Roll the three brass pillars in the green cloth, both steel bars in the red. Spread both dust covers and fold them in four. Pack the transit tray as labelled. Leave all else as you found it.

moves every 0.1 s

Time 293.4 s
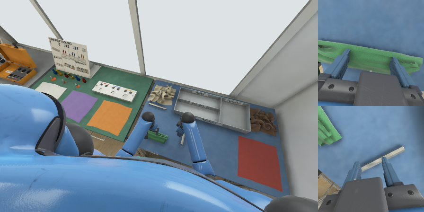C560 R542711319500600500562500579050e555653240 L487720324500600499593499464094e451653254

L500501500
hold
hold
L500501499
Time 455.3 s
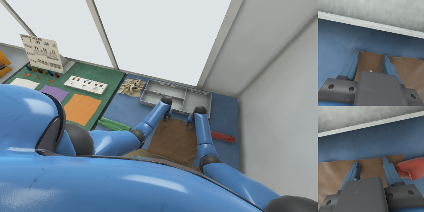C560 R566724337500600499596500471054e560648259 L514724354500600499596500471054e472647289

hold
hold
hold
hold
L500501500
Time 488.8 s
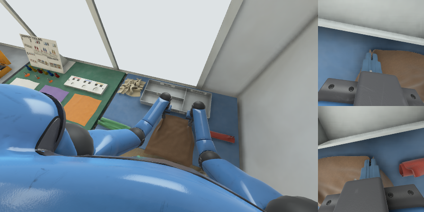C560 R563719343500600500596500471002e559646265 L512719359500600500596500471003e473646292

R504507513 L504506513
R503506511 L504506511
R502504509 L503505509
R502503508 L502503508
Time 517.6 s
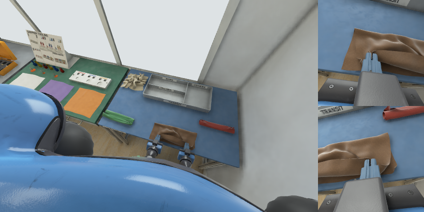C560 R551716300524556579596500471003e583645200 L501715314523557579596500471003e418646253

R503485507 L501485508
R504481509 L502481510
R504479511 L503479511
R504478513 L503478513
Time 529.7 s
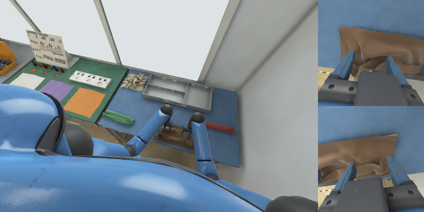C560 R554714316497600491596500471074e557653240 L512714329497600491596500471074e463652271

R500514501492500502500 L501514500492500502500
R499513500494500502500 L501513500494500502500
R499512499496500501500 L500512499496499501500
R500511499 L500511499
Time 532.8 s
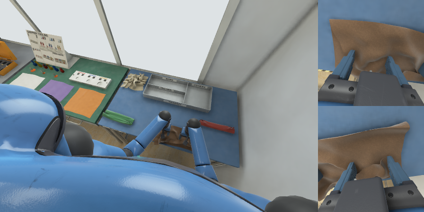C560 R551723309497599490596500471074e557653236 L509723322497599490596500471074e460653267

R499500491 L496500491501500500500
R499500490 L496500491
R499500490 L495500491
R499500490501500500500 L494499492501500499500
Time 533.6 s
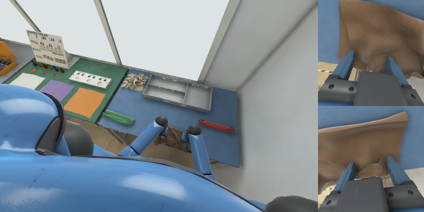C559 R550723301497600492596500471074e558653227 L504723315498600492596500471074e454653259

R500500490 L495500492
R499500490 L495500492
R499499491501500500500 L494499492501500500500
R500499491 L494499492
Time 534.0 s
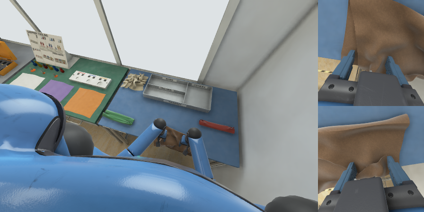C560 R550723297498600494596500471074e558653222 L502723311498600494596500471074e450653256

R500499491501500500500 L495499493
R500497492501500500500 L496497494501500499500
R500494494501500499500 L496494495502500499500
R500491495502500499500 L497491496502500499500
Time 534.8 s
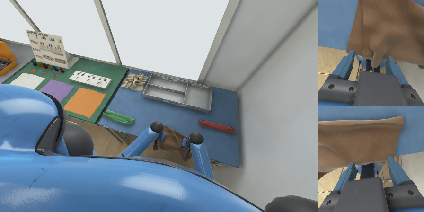C559 R550717292499600499596500471074e559652214 L499716307500600499596500471074e444652250

R500494499501500499500 L499495499501500500500
hold
hold
hold
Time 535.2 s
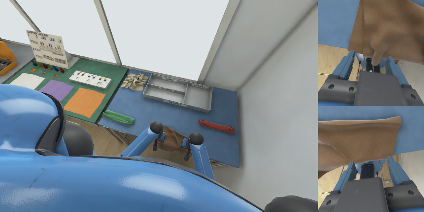C559 R550715292500600500596500471074e559652213 L499715307500600500596500471074e444652249

hold
hold
hold
L500499500
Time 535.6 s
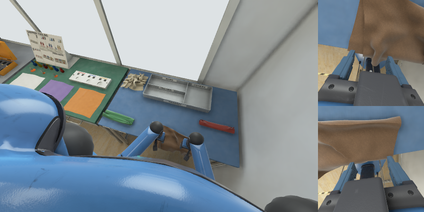C560 R550715292500600500596500471074e559652213 L499715307500600500596500471074e444652249

hold
hold
hold
hold
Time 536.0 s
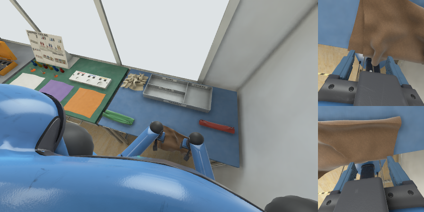C560 R550715292500600500596500471074e559652213 L499715307500600500596500471074e444652249

hold
hold
hold
R501501502500501500500 L501501500500501500500
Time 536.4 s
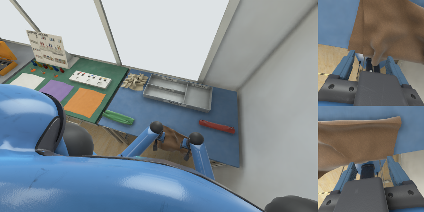C560 R550715292500600500596500471074e559652213 L499715307500600500596500471074e444652249

R502503504500503500500 L503503501500503500485
R503505506500506500500 L506505503500506500500
R505506509500508500500 L509507504500508500471
R506507510500508500500 L509508504500508500500
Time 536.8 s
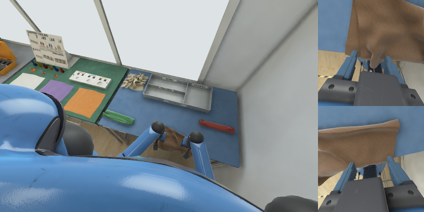C559 R551717295500600500593500463074e559652216 L501717308500600500593500463056e446653251

R506509509500508500500 L508508504500508500500
R504509507500506500500 L506508503500506500500
R502508504500503500500 L503509501500504500500
R500508501 L501508500
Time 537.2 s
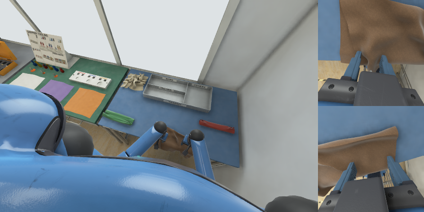C560 R553721297500600499589500455074e558653219 L504721309499600500589500455045e448653254

R500507500 L500507500
R500505500 L500505500
R500503500 L500504500
R500502500
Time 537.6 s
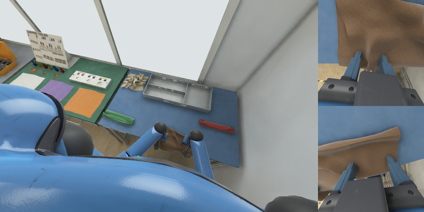C559 R553724298500600499589500455074e558653219 L504724309499600500589500455045e448653254

hold
hold
hold
hold
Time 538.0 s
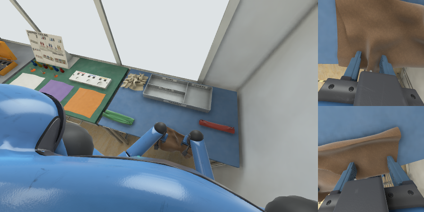C560 R553724298500600499589500455074e558653219 L504724309500600500589500455045e448653254

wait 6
R500501500 L500500500
L500501500
R500501500
hold
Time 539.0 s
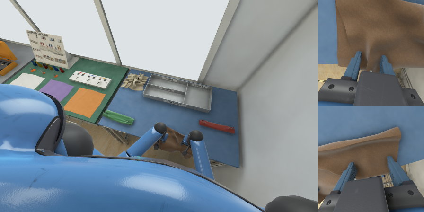C559 R553724298500600499589500455074e558653219 L504724310500600500589500455045e448653254

R500501500
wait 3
L499501501500500500509
L497500501
L497500501500500500515
L497501502
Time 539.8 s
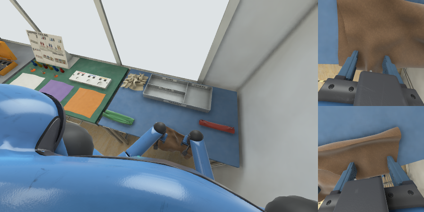C559 R553724298500600499589500455074e558653219 L503724310500600500589500455059e448653254

L497501502500500500506
L497500502
L497500502500500500506
L496501501
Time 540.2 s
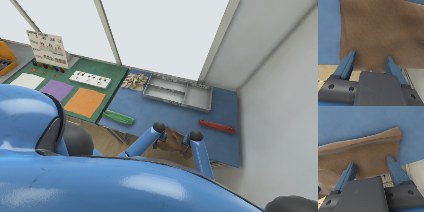C559 R553724298500600499589500455074e558653219 L502724311500600500589500455071e448653253

L496501501500500500506
L497501502
L497501502500500500504
R500502500 L497501501
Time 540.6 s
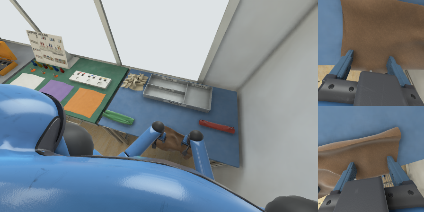C559 R553724298500600499589500455074e558653219 L501724311500600500589500455080e448653253

L497501501
R500501500
hold
R500501502 L500501501500499500500
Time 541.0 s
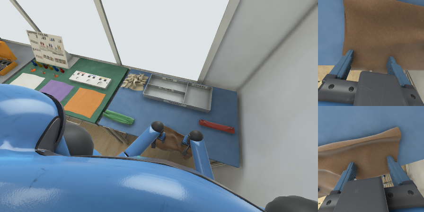C559 R553724298500600499589500455074e558653220 L500724312500600500589500455080e448653253

R501501504 L500502502
R503501507500499500500 L500502504500498500500
R504501510500497500500 L501501506499498500500
R504502511 L502501507499498500500
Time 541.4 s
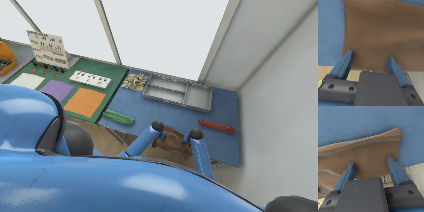C559 R554724301500600499590499457074e558653223 L500724313500600500590500457080e449653254

R503501511501497501500 L502501507500497500500
R504501511501497501500 L501501506500497500500
R504502511500497500500 L501501506500497500500
R504502511500497500500 L502501506500497500500
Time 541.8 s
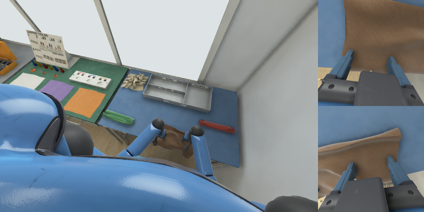C559 R555724305500600500592500461073e558653227 L501724316500600500592500461080e450653256

R504501511500497500500 L502501507500498500500
R504501511500497500500 L502501507500498500500
R504502512 L501501506500497500500
R504502511500498500500 L501501506500497500500
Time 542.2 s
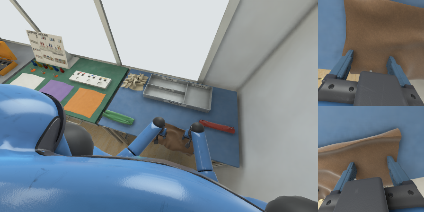C559 R557724310500600499593500464073e557653231 L502724318499600500593500464080e452653257

R504501511500497500500 L501501507500498500500
R504501511501497501500 L502501507500498500500
R504502512501497501500 L502501507500497500500
R504502512500497500500 L501501506500497500500
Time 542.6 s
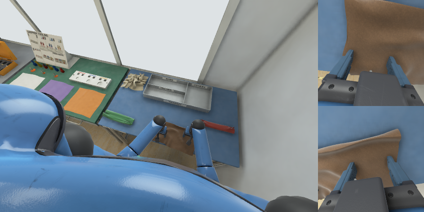C559 R559724315500600500595500468073e558653236 L503724321499600499595500468080e454654260

R504501510500497500500 L501501506500498499500
R503501508 L501501505500498499500
R502502506500498500500 L501501504
hold
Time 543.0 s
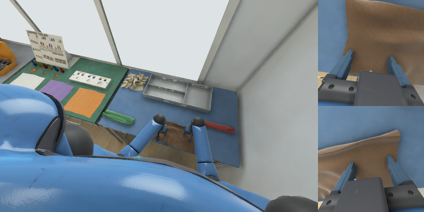C559 R560724318500600500596500471073e558653240 L503724323500600499596500471080e455654261

L500501501500500500500
hold
hold
R500499501 L500499501
R500496501 L500496501
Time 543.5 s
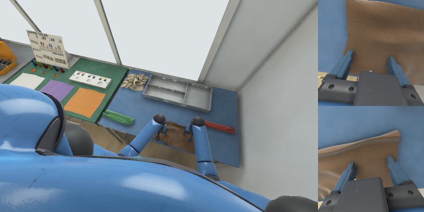C559 R560724319500600500596500471074e558653240 L503724323500600500596500471080e455654261

R500492500 L500492500
R500489497 L500489498500500500497
R499489492 L499490495
R497492487500500500493 L497492493500500500491
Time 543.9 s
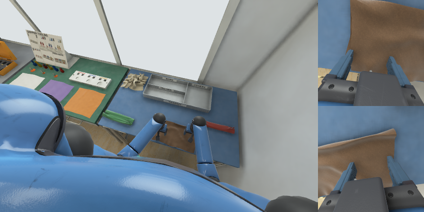C560 R560720317500600500596500471074e558653237 L503720322500600500596500471080e454653259

R496497481 L496496490
R495499477500500500489 L495499489500500500495
R495500475 L495500488
R495500476500500501496 L495500488501500500494
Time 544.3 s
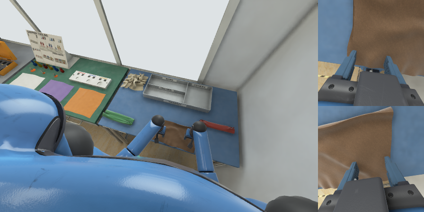C560 R558719308500600500596500471063e557653228 L501719318500600500596500471066e451653256

R495500476 L495500488
R495500476500500500495 L495500488500500500493
R496501477 L495501488
R496502479 L495502490
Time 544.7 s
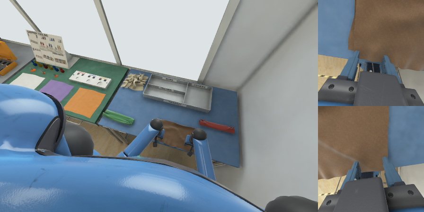C559 R556719297500600500596500471054e558653218 L498719313500600500596500471054e447653252

R497505484 L496504492
R498507490 L498507495
R499509496 L499509498
R500509499 L500509500
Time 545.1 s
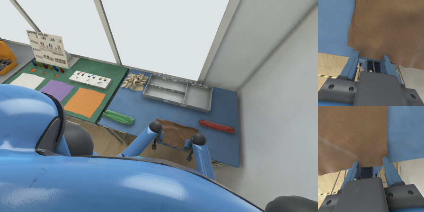C559 R555722292500600500596500471054e558652213 L497722310500600500596500471054e445652250

R500507500 L500507501
R500505500 L500505500
hold
hold
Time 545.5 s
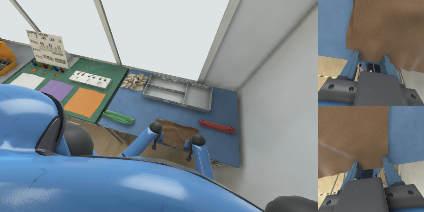C560 R555724292500600500596500471054e558652213 L497724310500600500596500471054e446653250

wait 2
R500501501 L500502500
R500503500
R500504500 L500503500
hold
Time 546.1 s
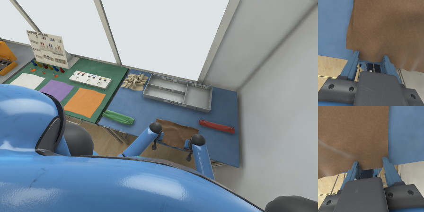C559 R555725293500600500596500471054e558652214 L497725311500600501596500471054e446653251

hold
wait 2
R500503500500500501495 L500503500499500500495
R499503500 L501503500
R498503500500500500490 L502503499500500500490
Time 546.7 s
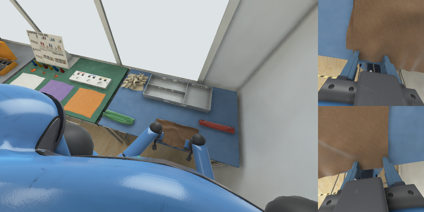C559 R555724293500600500596500471053e558652214 L498724311499600500596501471054e446653251

R497504501 L503503499
R497503501500500501495 L503503499499500499493
R496503501 L503503499
R496503501500500500495 L503503499499500500495
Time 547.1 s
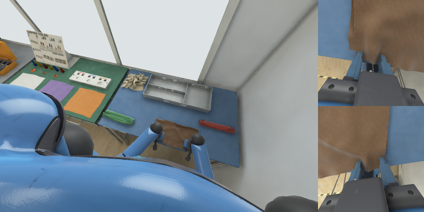C559 R554724293500600500596500471039e558652215 L499724310500600501596500471039e446653251

R497504501 L503503499
R497503500500500501494 L503502499499500500494
R497503500 L504503499
R497504501499500500495 L504502499500500499495
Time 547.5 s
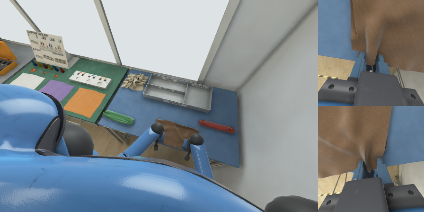C559 R552724293500600501596501471029e559652215 L500724310499600500596501471029e446653252

R497504501 L503502499
R497503500500500501495 L503503499499500500495
R497503500 L503503499
R497504500500500500495 L503503499499500500495
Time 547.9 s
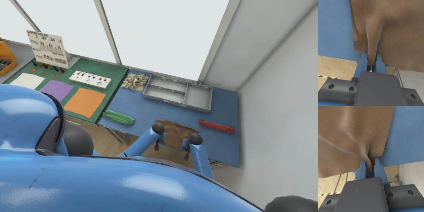C559 R551724294499600500596501471019e559652215 L501724309500600501596501471019e447653252

R497504500 L503503499
R497504500500500500492 L504503499499500500492
R495504501500500501492 L505503499499500500492
R495504501 L505503498500500500494
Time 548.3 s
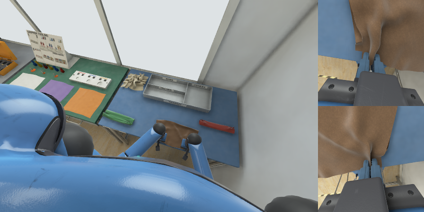C559 R550724294500600501596500471007e559653216 L503724309499600500596501471013e447653253

R496504501 L504503498500500499494
R498504500499500500500 L502503499499500499494
hold
hold
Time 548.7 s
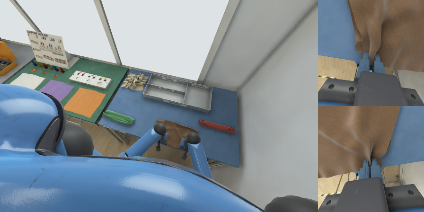C559 R549724295500600500596500471006e559653217 L504724309500600501596500472013e447653253

R500503499
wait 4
R500502500 L500502500
R500501500 L500501500
R500499500 L500498501
R500496500500500500495 L500495501
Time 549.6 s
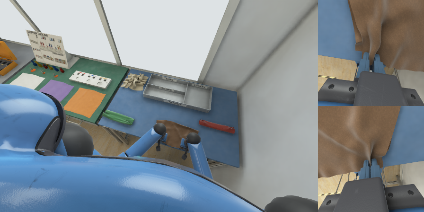C559 R549724294500600500596500471005e559653216 L503724308500600500596500472012e447653253

R501492502 L500492502
R502489503 L500489504
R502486505 L501486506
R503484507 L501484508
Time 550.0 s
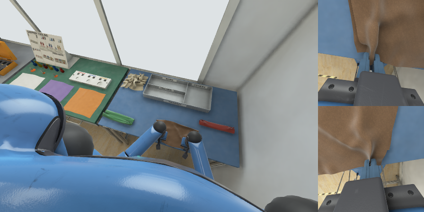C559 R549720296500600500596500471002e559653217 L504719310500600500596500472012e447653253

R504483509 L502483510
R504482509 L502482511
R504481510 L502481512
R504481511 L502481512
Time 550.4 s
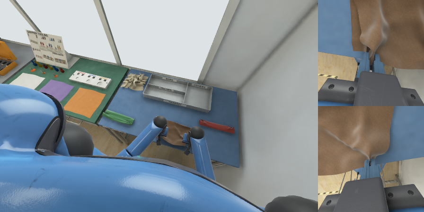C560 R551712300500600500596500471002e558653220 L504711315500600500596500472012e450653255

R504481513 L503481513
R504482513 L504481513
R505482514 L505481514
R505482514 L504482515
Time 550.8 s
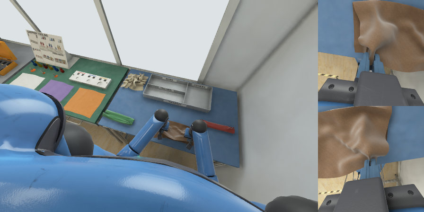C559 R553703306500600500596500471002e558653226 L506703321500600500596500472012e454653260

R504484513 L504484513
R503486511 L504487510
R502490507 L502490508
R501494505 L501494505
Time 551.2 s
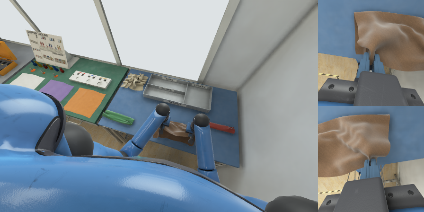C560 R554697310500600500596500471002e557653232 L507697325500600500596500472012e458653264

R501497502
L500499500
hold
hold
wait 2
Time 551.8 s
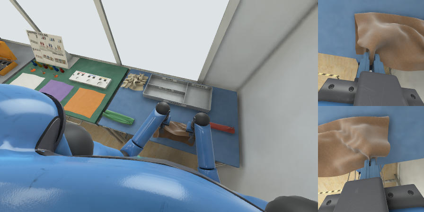C560 R555696311500600500596500471002e557653233 L507696326500600500596500472012e458653265

R500500502 L501500502
R501499505 L502499505
R503497510 L503497509
R505496515 L504496513
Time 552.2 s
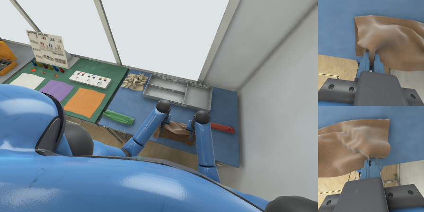C559 R555696314500600500596500471002e557653235 L509695329500600500596500472012e459653267

R506495519 L505495517
R507495521 L506495520
R507495522 L506495521
R507495522 L506495520
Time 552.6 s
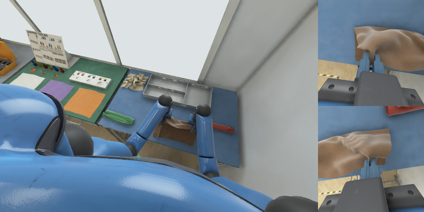C560 R558694323500600500596500471002e557652244 L511693338500600500596500472012e464652274

R506497522 L506497519
R506500521 L506500519
R507502521 L505502520
R507504522 L506504521
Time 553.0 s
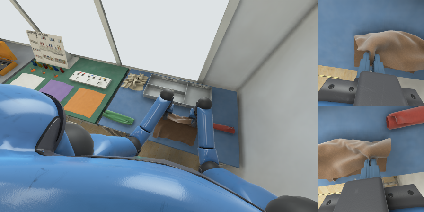C559 R561694333500600500596500471002e558650254 L514694346500600500596500472012e468650281

R506506522 L506506520
R506507522 L506507519
R506507520 L506507518
R506507519 L505508517
